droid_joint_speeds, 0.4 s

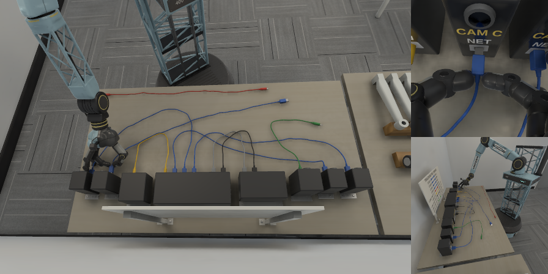R joints 76 62 19 104 -30 -20 82, 522 -642 43, 58 -34 -74, -52 -85 -2, 9, tips 0 -19 159, 30 96 176, 0 13 161, -30 95 176. Torso joints 569. Base. Camera 992 -383 976, -36 14 -92, 53 85 -7

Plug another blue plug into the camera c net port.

[0.04, 0.04, 0.07, -0.07, -0.07, 0.07, 0.01, 1.00, 0.000, 0.006, -0.004, 0.000, 0.000, 0.000, 0.000, -0.009, -0.007, 0.000, 0.000, 0.000, 0.000, 0.000, 0.000, 0.000]
